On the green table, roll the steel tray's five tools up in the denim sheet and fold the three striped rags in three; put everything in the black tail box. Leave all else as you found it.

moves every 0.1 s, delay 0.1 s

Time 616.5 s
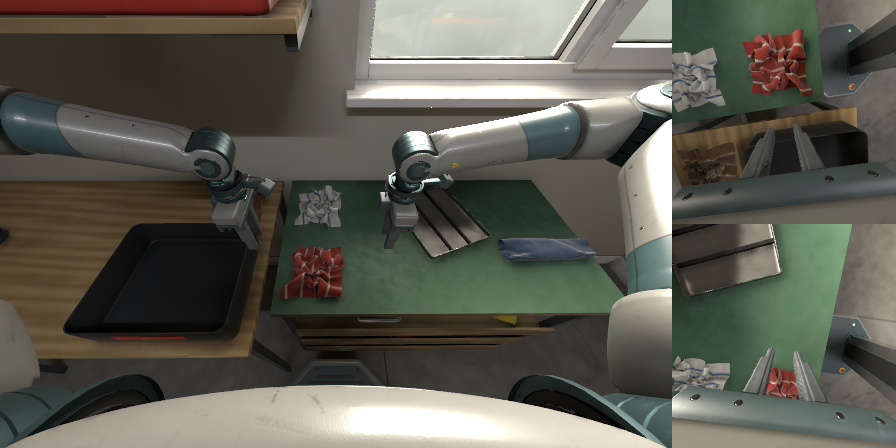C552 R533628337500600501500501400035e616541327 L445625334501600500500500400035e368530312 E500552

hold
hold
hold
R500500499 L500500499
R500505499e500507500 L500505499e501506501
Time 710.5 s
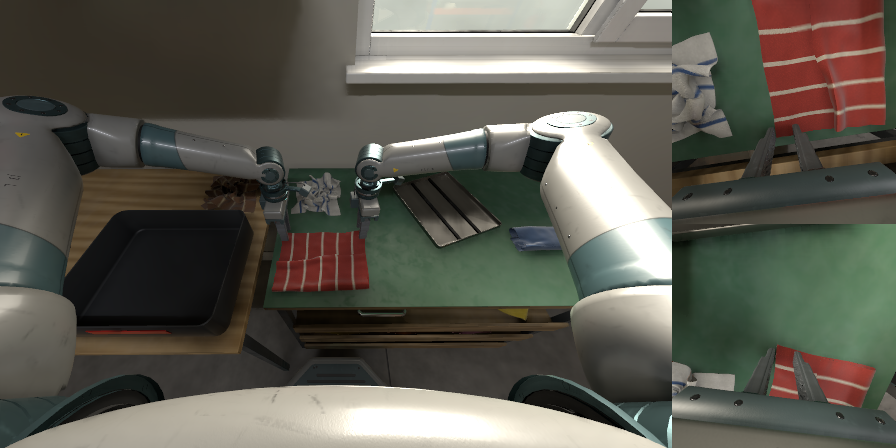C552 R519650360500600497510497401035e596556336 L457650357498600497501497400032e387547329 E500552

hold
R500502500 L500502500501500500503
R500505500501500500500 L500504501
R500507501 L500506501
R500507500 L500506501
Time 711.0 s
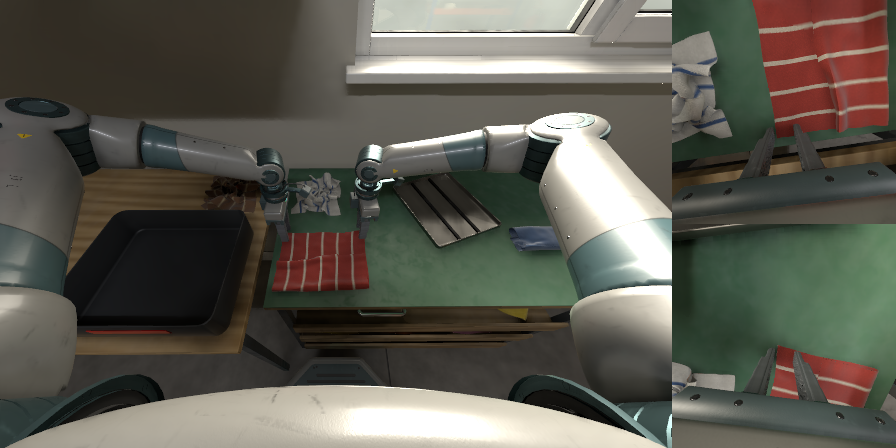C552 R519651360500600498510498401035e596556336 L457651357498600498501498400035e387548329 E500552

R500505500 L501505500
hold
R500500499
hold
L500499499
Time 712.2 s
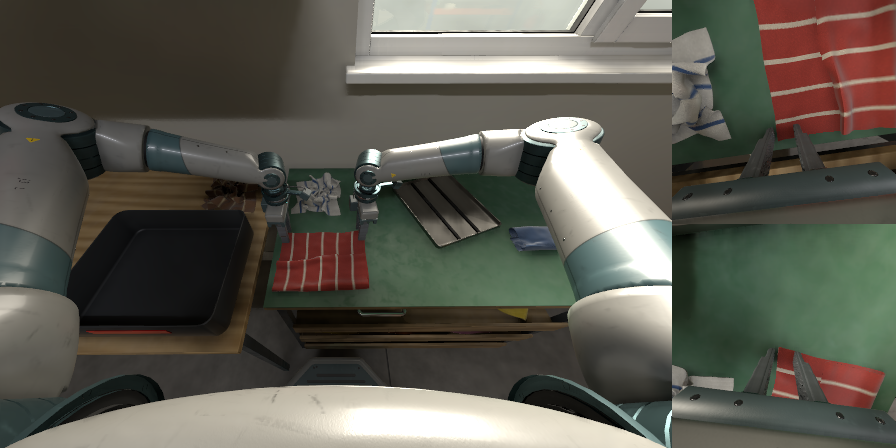C552 R518654360500600498510498401031e595558337 L457654358498600498501498400035e387550329 E500552

R501504500500500500496 L500504498500500500492
R500503499500500500500
R500503500500500500495 L500503500500500500496
hold
R500504501501500500496 L500503501500500500495
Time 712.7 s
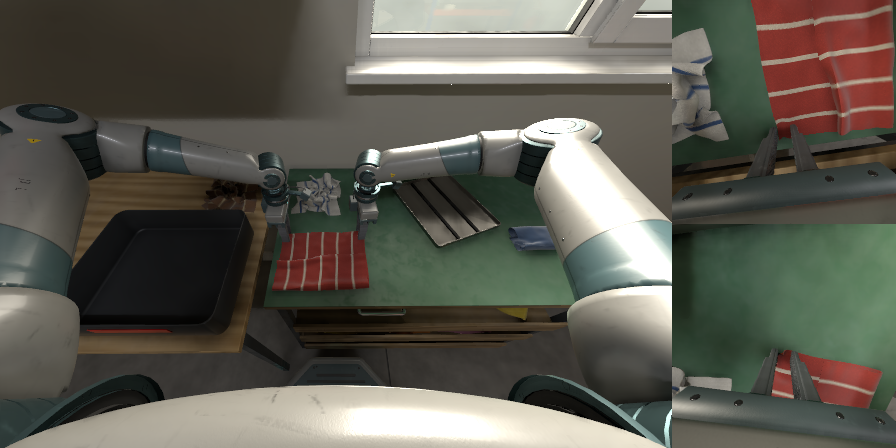C552 R518654360500600497510497401024e594559337 L457654358498600497501497400024e387550330 E500552

R500503500 L500502500
R501503501501500500495 L500502501501500500496
R501503500
R501503501501500500496 L500503501501500500495
hold
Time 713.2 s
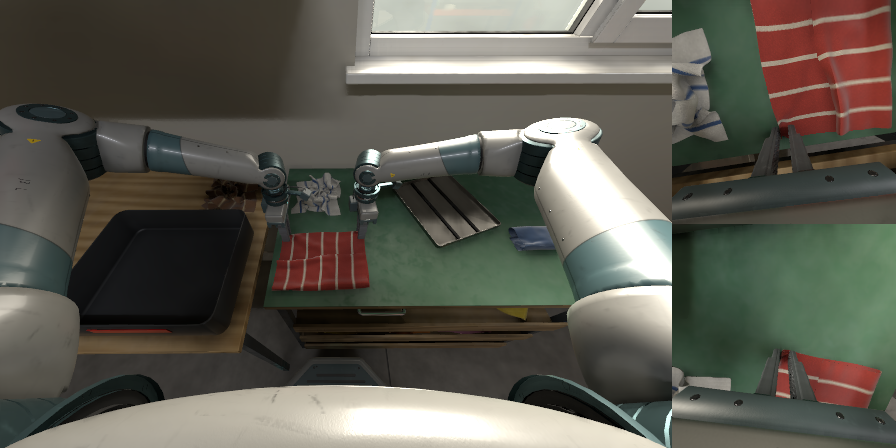C552 R519654360500600497510497401013e595558337 L457654357498600497501497400013e387550330 E500552

R501503501500500500494 L500502501500500500494
R501503501500500500494 L500502501500500500494
hold
hold
R501503501501501500500
hold
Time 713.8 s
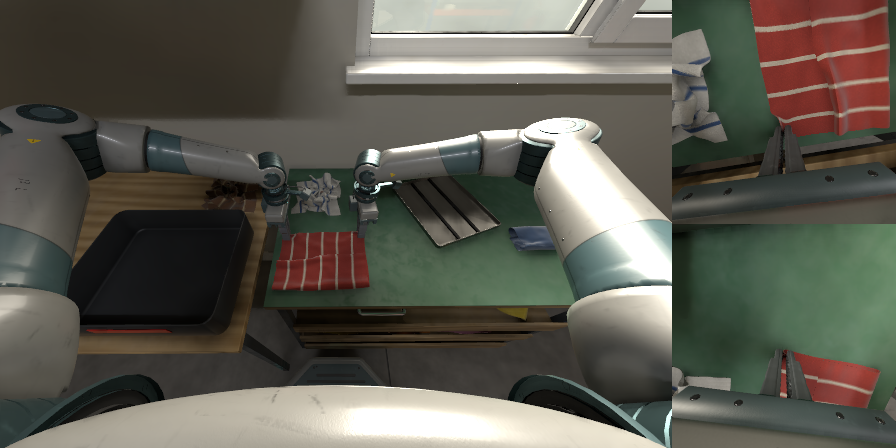C552 R518654360500600497510497401009e594559337 L457654357499600496501496400005e387550330 E500552

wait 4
L499503502
hold
R501504501
hold
L499502502
R501503501
L499503502
hold
hold
R501504501
L499502501
hold
R501503501
L499503502
hold
hold
hold
R501504501
hold
hold
R501503501
hold
hold
R501504501
L499502502
hold
R501503501
L499503501
hold
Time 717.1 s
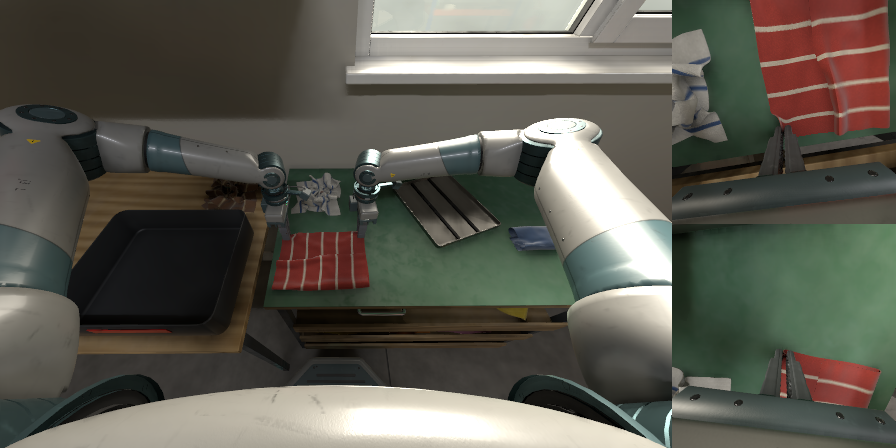C552 R518654360500600497510497401009e595559337 L457654357499600496501496400005e387550330 E500552

hold
hold
R501504501
L499502502
hold
R501503501 L499503502
hold
hold
hold
R501504501
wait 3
R501498500501501500500 L499497502502500501500
R501493500502503500500 L499492502504499500500
R500487499503504500500 L499486502
R500485498503504500500 L499483500504500499495
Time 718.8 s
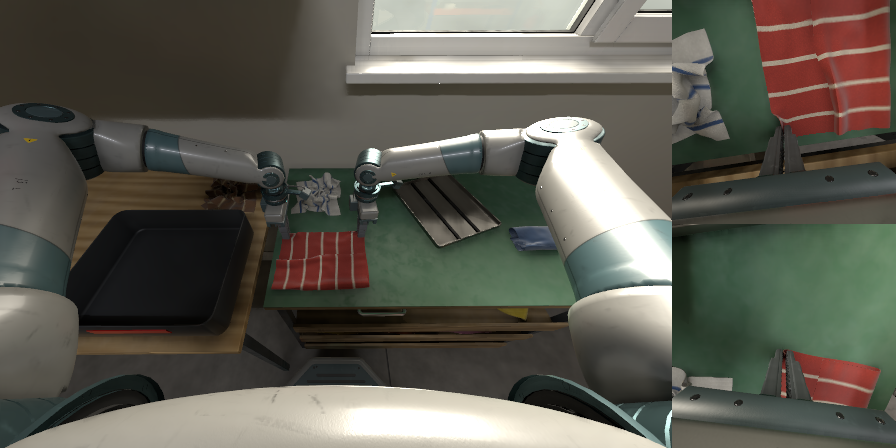C552 R519653360500600498508498400007e595558336 L457653357499600498501498400003e387550329 E500552

R500487498503503500495 L500486499503500500500
hold
L500497499
hold
hold
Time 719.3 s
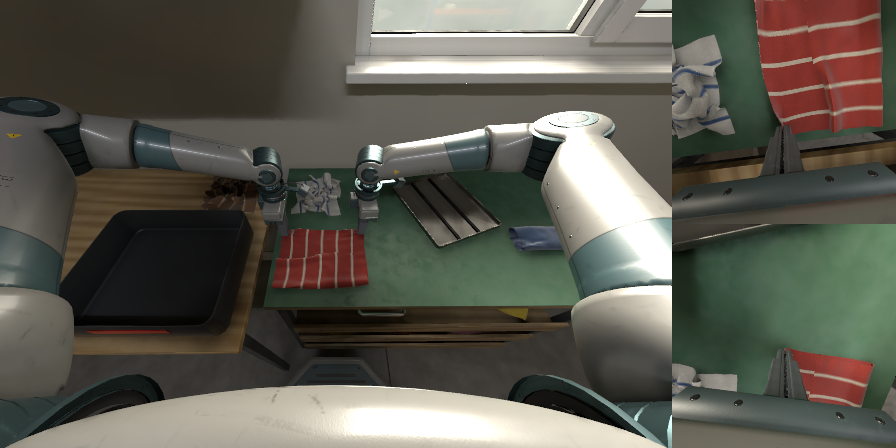C552 R519649359500600501505501400002e596555336 L456649357499600501501501400002e385547328 E500552

hold
hold
R500493497502500500500 L500494497502500500500
R501487495504501500500 L500488495504500499500
R501480491507502500500 L500480491507500499500
R501475486509502501500 L500476486508500499500
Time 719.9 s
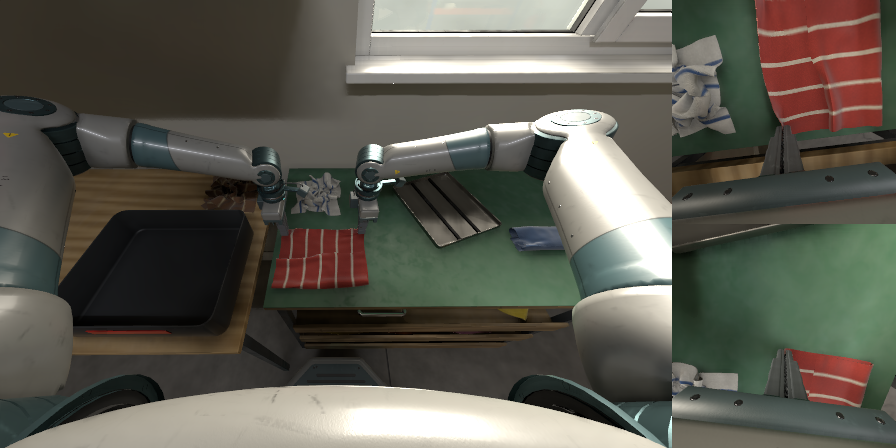C552 R519648359500600502504502400002e597554336 L456648357499600503502503400002e384546327 E500552

R501474482509502501500 L500475483509500500500
R501476479508502500500 L499477480508500500500
R501479476506501500500 L500480476506500500500
R500482473504501500500 L500483472504500500500e492489494
R501488469e501492499 L499488469e496491496
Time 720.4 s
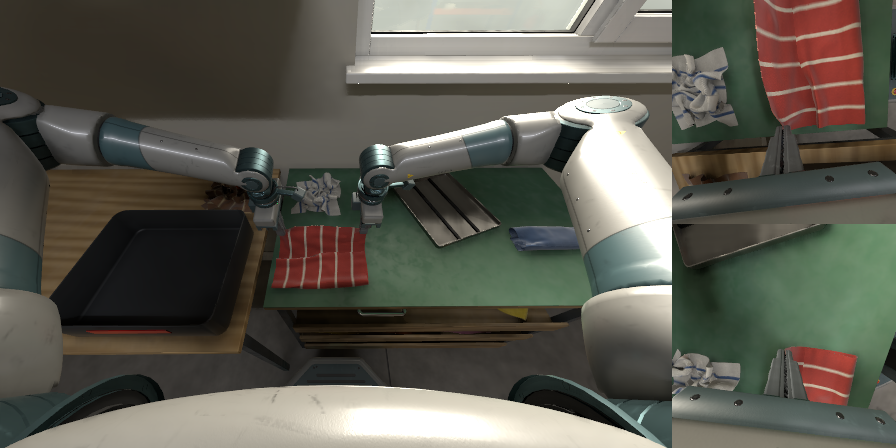C552 R519638352500599514502514401002e600549335 L456639350500599514502514401002e379541324 E500552

R501493467 L500493467500500500500
R501500466498500500500 L500500466498500500500
R500506465496500500500 L500506466496500500500
R500511466495500500500 L500511466495500500500
R500514467495500500500 L500514468495500500500
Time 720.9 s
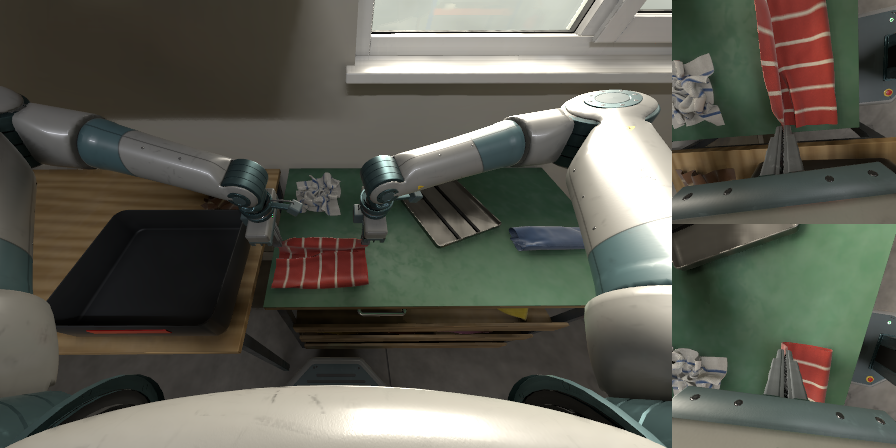C552 R519637338499599514501514401002e601548335 L456637336500599514502514401002e377541323 E500552

R500518469496500500500 L500518470496500500500
R500521472 L500521473497500500500
R500522478e495518501 L500522478
R500521483e494517501 L500521483
R500517489e495512501 L501517489
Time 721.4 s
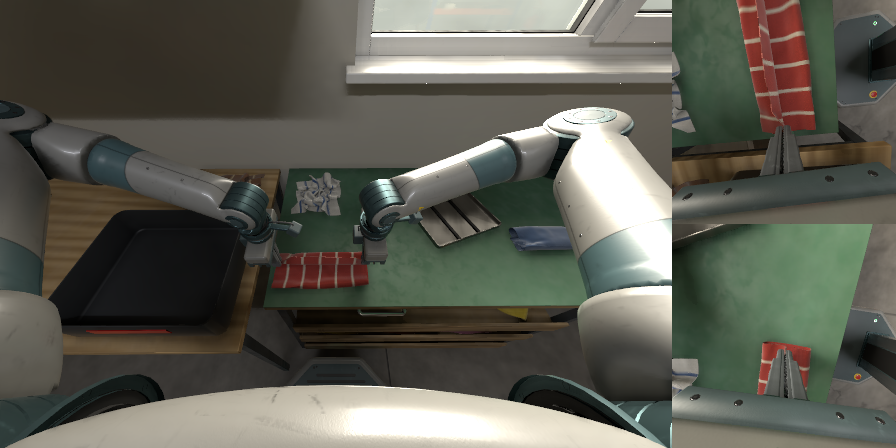C552 R519644328500600509501509400002e600554335 L456644326500600509502509400002e377546323 E500552

R500514493501500500500 L501514493501500500500
R501508496 L501507496
hold
hold
hold
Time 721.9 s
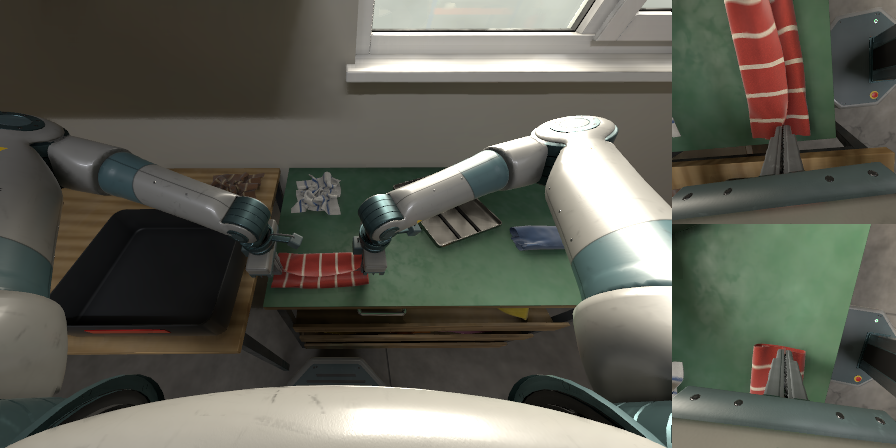C552 R519648325500600510502510401002e598557335 L456648323500600510502510401002e378550324 E500552

hold
R500499496498500500500 L500499495498501500500
R500498491496500500500 L500499492496501500500e501495501
R500498488494500500500 L500499489494500500500
R500498487493500500500 L500498488494500500500
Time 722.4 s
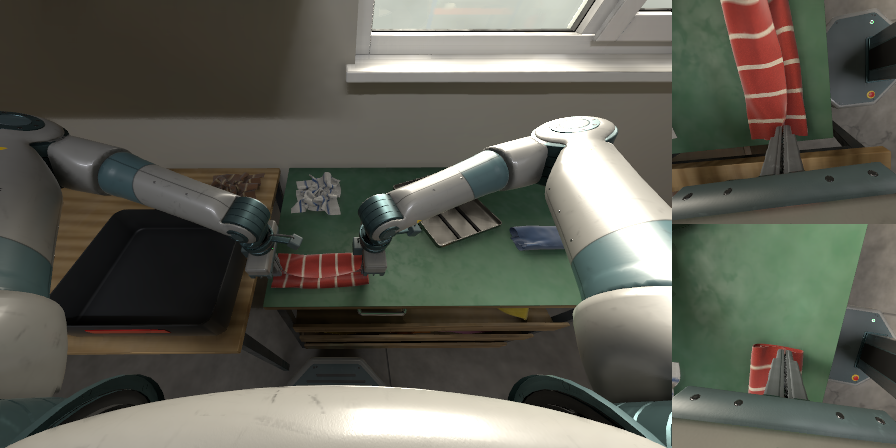C552 R519648323500600508502508400002e599557335 L456649322500600507501507400002e378550324 E500552

R500499490 L500499490495500500500
hold
hold
hold
R500499499
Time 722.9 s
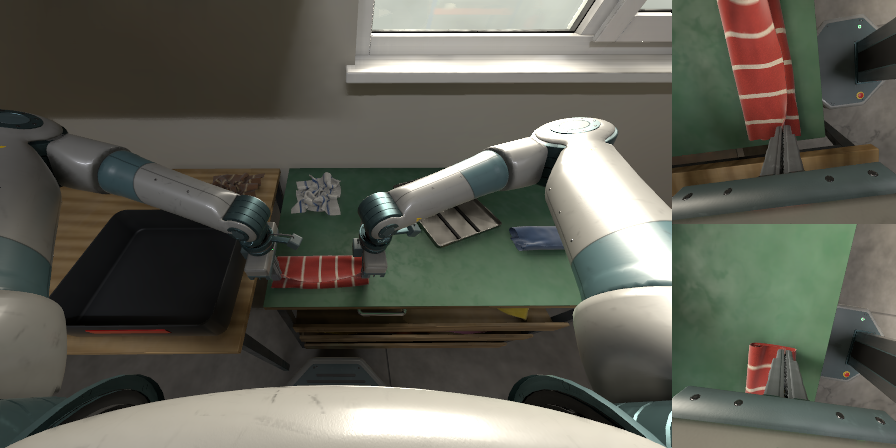C552 R519648321500600502502502400002e599558335 L456649319500600502501502400002e378550324 E500552

hold
R500499499499500500511 L501499499500500500511
R500499497498501500500 L501498497499500501500
R500498496497501500513 L501497496497500501521
R501498495 L500497496
R501498496498500500500 L500497496497500500500
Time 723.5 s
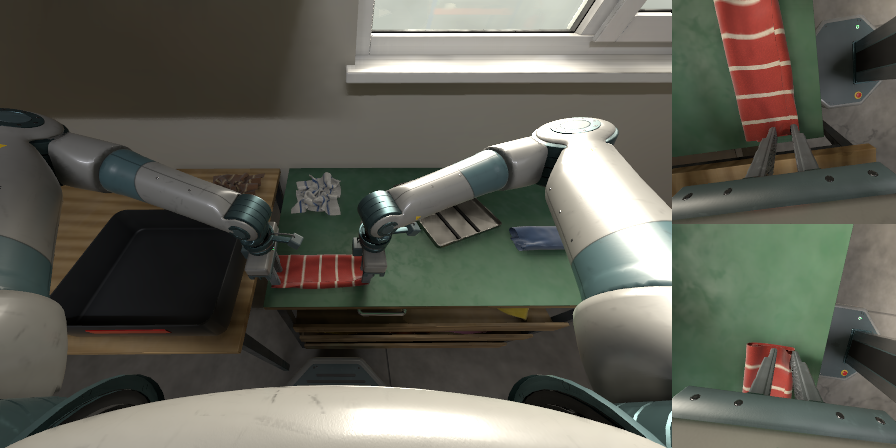C552 R519648320500600500501500400026e599557335 L456648318500600500501500400026e378549324 E500552

hold
R500499498
hold
hold
R500499490496500499503 L501499491497500500503
R500496482492500499506 L501496482493500500506
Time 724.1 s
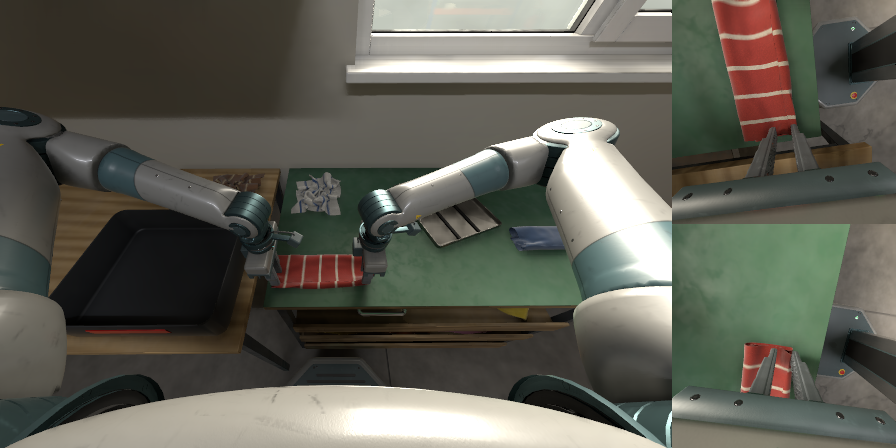C552 R519648319500600498501498400026e599558335 L456648318500600498501498400026e378549324 E500552

R499486478488500500500 L502487477488500500500
R499475480486500500500 L502476479486500500500
R497465491 L504465491489500500500
R494460504 L505460505495500500500
R490462526501500500500e494471503 L505462528501500500500e503471499
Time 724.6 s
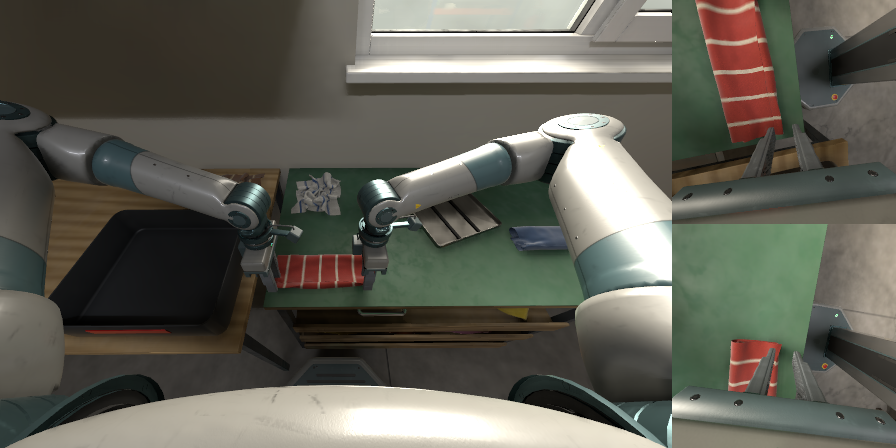C552 R518640313501599484501484401032e599553335 L457640312500599484501484401032e378543323 E500552

R486468545506500500503e490472503 L504468547506500500503e505473500
R485478559508500500500e486477505 L504476560508500500500
R483485564508500500500e485486505 L504484566508500500500
R483493564507500501500e484494506 L504492565507500500500
R482499561506500501500 L504499562506500500500
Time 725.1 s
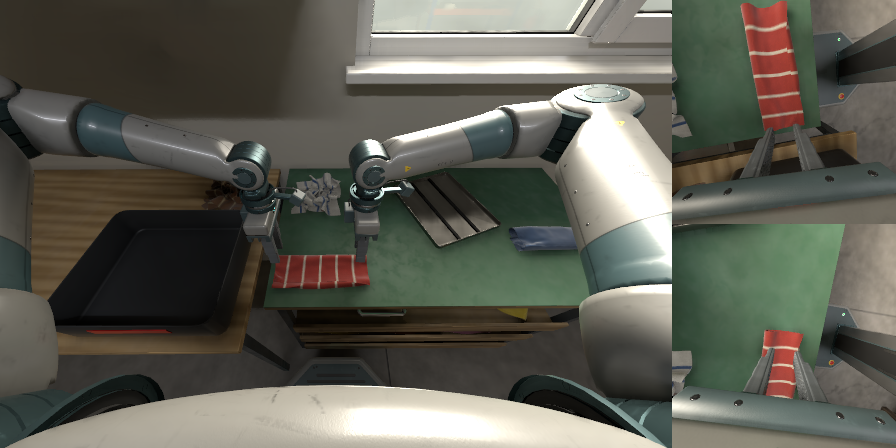C552 R513630330501599490501490401035e596545337 L459630330500600490501490400035e379535324 E500552

R483503560505500502500 L504502560505500500500
R482507559505500502500 L504507559505500500500
R483509559505500502500 L504509559505500500500
R483511559505500502500 L504510558505500500500
R485514557504500502500 L503513557504500501500
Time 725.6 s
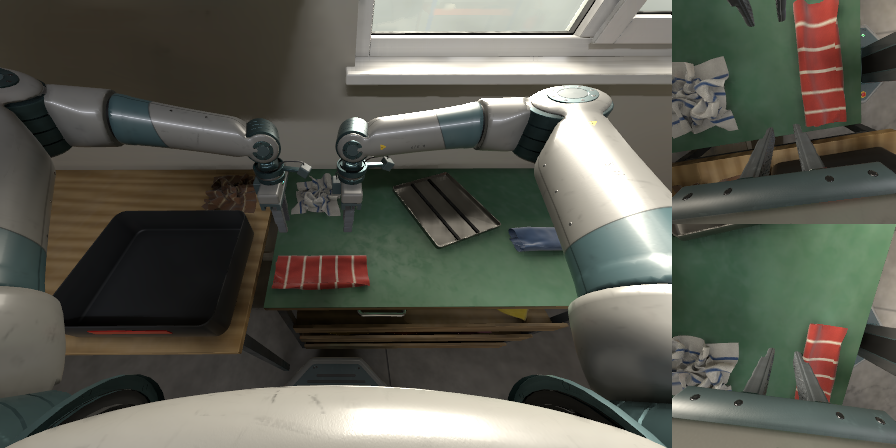C552 R506632355499600496501496400035e587547339 L460632355500600496501496400035e385538327 E500552

R487516554504500501500 L503516555504500501500e525515514
R490519548504500501500 L503519549e527514514
R493521541e476514504 L502520542503500501500e524517512
R495519531e480514503 L501518533e519516509
R497515523 L501515524
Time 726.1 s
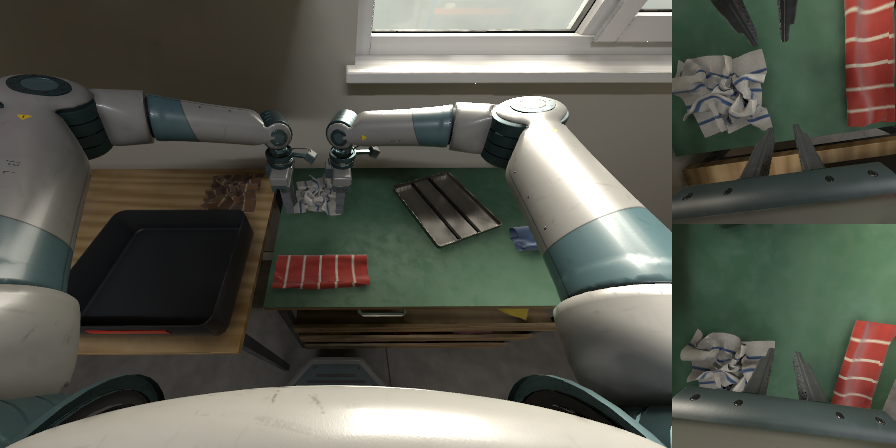C552 R500639378497600500501500400035e576553341 L461639378499600500501500400035e396543333 E500552

R498510513502500500500 L501510514502500501500
hold
hold
hold
R500499499
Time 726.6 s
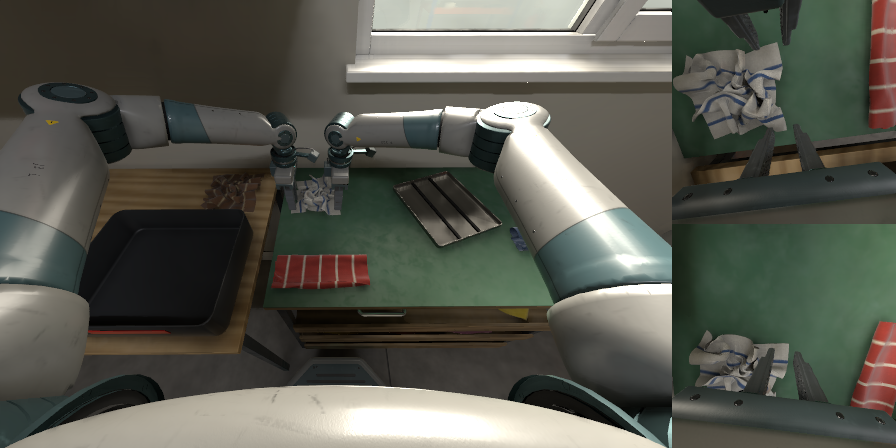C552 R499642383497600501501501400035e574554342 L461642383498600502501502400035e398545334 E500552

hold
R500501499 L500502500
R500506499 L500506500500499500500
R500512500 L500512502
R499518500501501500500 L500518503500498499500
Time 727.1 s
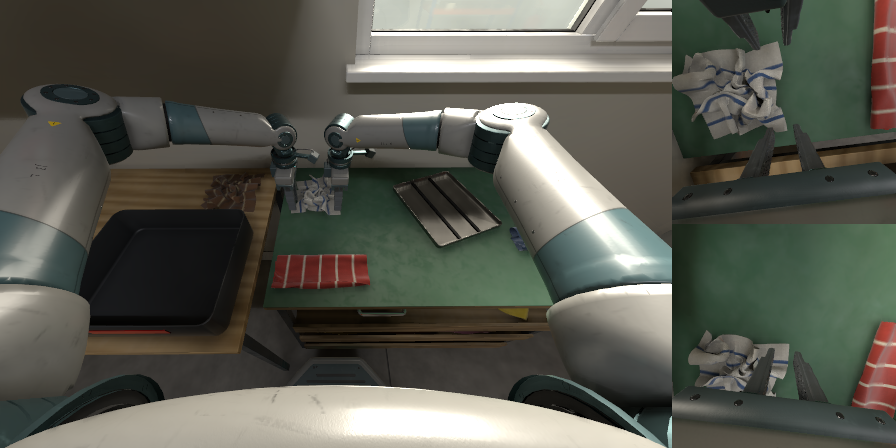C552 R499643383497600501501501400035e574555342 L461643383498600502501502400035e398545334 E500552

R499520501 L500521504500498499500
R499519501 L500520504501498499500
R500516501 L500517503501498500500
R500513500500501499500 L500513502
R500508499 L500508501
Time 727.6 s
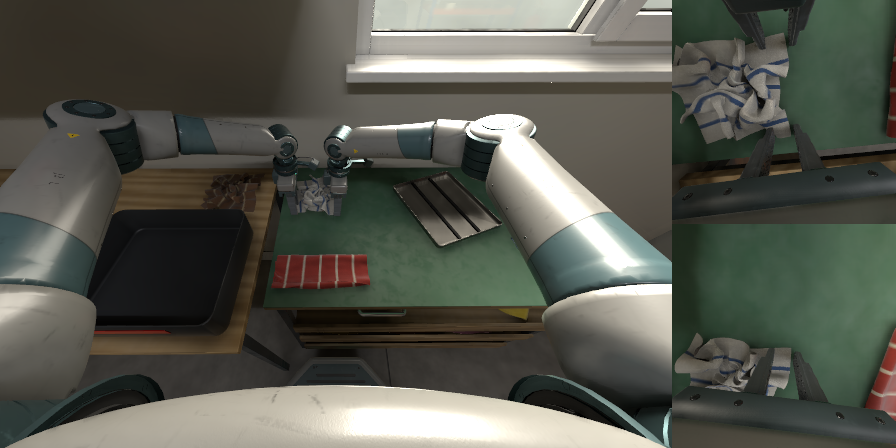C552 R499651384498600502500502400035e572560342 L461651385499600502504502400035e399552335 E500552

R500504499
hold
R500500499 L501500499
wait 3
R500500499 L500500499
R501502499 L500501499
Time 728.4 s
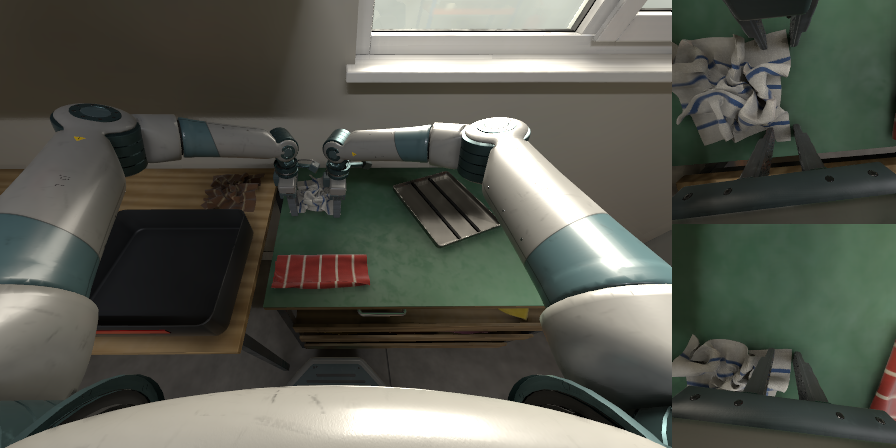C552 R498653384498600502499502400035e571561342 L461653385499600502505502400035e400553335 E500552

R501503499 L500502499
R501504499
R500505500501500500496 L500503499500500500496
L500503500
R501504499500500500496 L500503500499500500492
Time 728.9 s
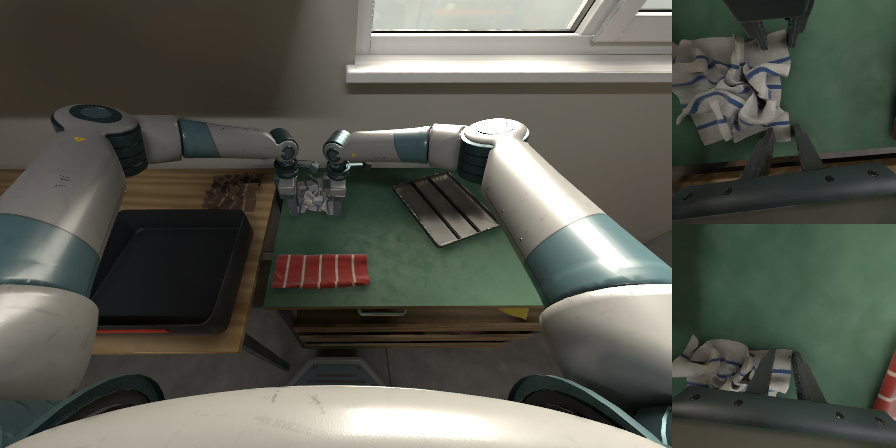C552 R498654385498600503499503400031e571562342 L461653386499600503505503400035e400553335 E500552

R501504499
R501504500499500500495 L500502501499500500489
hold
R501504499500500500497 L500503499500500500495
R501503500 L500503500
